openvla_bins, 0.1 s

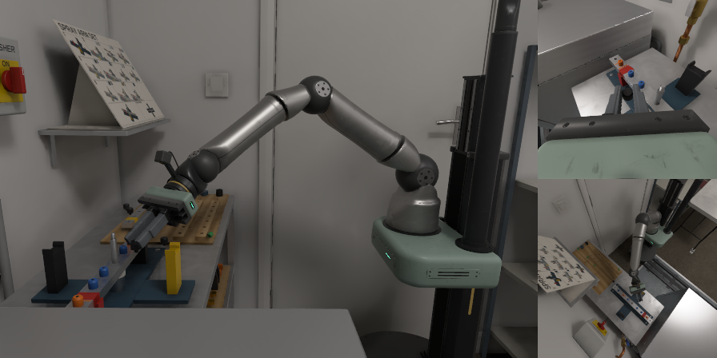R -249 113 717, -44 63 -64, -87 -12 48, 18. Base. Camera 403, 1 -97 -23

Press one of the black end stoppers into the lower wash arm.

122 128 109 127 131 129 0 128 128 128
